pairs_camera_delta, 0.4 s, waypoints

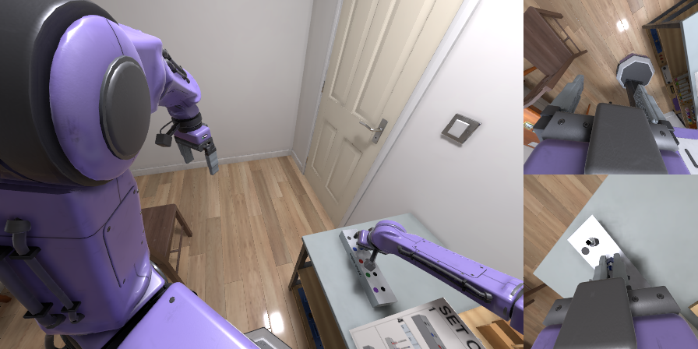R 406 283 695, 14 48 87, 92 26 -29, 12. L -185 -33 530, 0 74 68, 86 35 -38, 94. Base. Camera 757, 0 -73 -68

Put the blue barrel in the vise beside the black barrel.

R: position x=+0 y=+1 z=+1 grip=+20 | L: position x=+0 y=+0 z=+0 | base forward=+0 left=+0 turn_left=+0.0
